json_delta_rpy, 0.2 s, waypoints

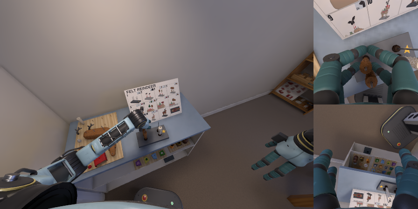R 303 -381 305, 0 1 -100, -71 71 1, 112, tips 19 -66 131, 19 66 131, -19 66 131, -19 -66 131. L 482 150 131, 41 6 -91, 12 -99 -1, 0, tips 19 9 128, 19 -5 126, -19 -16 130, -19 16 130. Base. Camera 131 10 727, 67 10 -73, 14 -99 0

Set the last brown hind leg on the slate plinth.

{"right": {"position": {"x": -0.1, "y": -0.1, "z": 0.0}, "thumb": {"thumb_x": 0.0, "thumb_y": 0.1, "thumb_z": 0.0}, "index": {"index_x": 0.0, "index_y": -0.2, "index_z": 0.1}, "middle": {"middle_x": 0.0, "middle_y": -0.1, "middle_z": 0.0}, "ring": {"ring_x": 0.0, "ring_y": 0.1, "ring_z": 0.0}}, "left": {"position": {"x": -0.6, "y": -0.2, "z": -5.9}, "rotation": {"roll": -0.1, "pitch": -0.1, "yaw": -0.1}, "thumb": {"thumb_x": 0.0, "thumb_y": -1.0, "thumb_z": 0.2}, "index": {"index_x": 0.0, "index_y": 2.0, "index_z": -0.9}, "middle": {"middle_x": 0.0, "middle_y": 13.1, "middle_z": -4.9}, "ring": {"ring_x": 0.0, "ring_y": -13.2, "ring_z": -4.9}}}
